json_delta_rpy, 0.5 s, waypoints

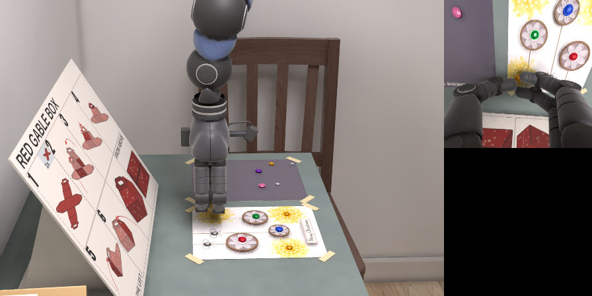R 634 -570 820, 0 0 -100, 65 76 0, 0, tips 0 -14 159, 15 12 161, -15 6 158. Base. Camera 1353 211 1426, -63 -66 -42, -73 69 1

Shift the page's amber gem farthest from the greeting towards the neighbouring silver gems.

{"arm": {"position": {"x": 2.7, "y": 3.4, "z": -4.9}, "rotation": {"roll": 0.0, "pitch": 0.1, "yaw": 0.0}, "thumb": {"thumb_x": 0.0, "thumb_y": 4.0, "thumb_z": -2.2}, "index": {"index_x": 0.0, "index_y": -6.0, "index_z": -3.0}, "middle": {"middle_x": 0.0, "middle_y": 0.0, "middle_z": 1.0}}}
